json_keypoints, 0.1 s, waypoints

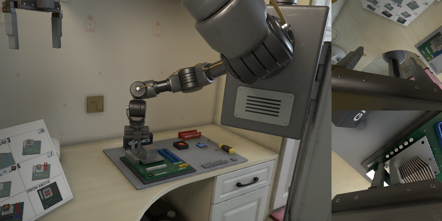R 584 -235 814, 0 -1 -100, -83 -55 0, 14. L 556 310 1306, 0 0 -100, 0 -100 0, 110. Base. Camera 9 787 1351, 38 -88 -27, -91 -41 7
{"right": {"points": [584.3, -234.3, 933.5, 598.3, -225.8, 813.4, 570.3, -244.5, 813.6]}, "left": {"points": [555.8, 309.6, 1426.4, 555.7, 244.6, 1306.4, 555.7, 374.6, 1306.4]}, "base": [0.0, 0.0, 0.000]}

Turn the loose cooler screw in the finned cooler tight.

{"right": {"points": [584.2, -235.1, 933.7, 591.4, -220.3, 813.6, 577.8, -251.2, 813.8]}, "left": {"points": [555.9, 309.8, 1426.3, 555.8, 244.7, 1306.4, 555.7, 374.7, 1306.3]}}
